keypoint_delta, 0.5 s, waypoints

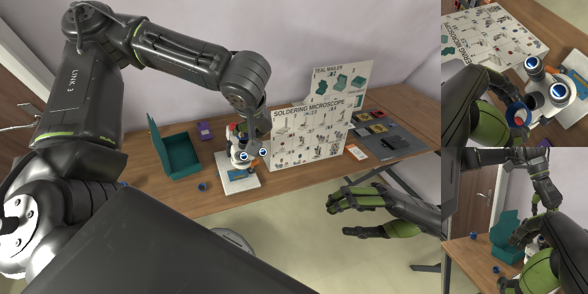R 250 331 62, -71 70 -4, -57 -54 61, 46, tips 15 16 124, 24 77 126, 7 77 125, -10 40 66, -21 39 59. L 69 331 296, -35 87 35, -94 -30 -19, 31, tips 15 -22 124, 24 -68 126, 6 -69 125, -10 -43 56, -22 -42 51. Base. Head 26 53. Camera 663, 0 80 60, 100 0 0

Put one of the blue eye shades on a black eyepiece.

R500500500503502497497497503t500500500i500501500m500501500r500500500l500500500 L540481423550490564517488524t501486497i498506498m501506498r500500500l501500501 B500500500 E495500
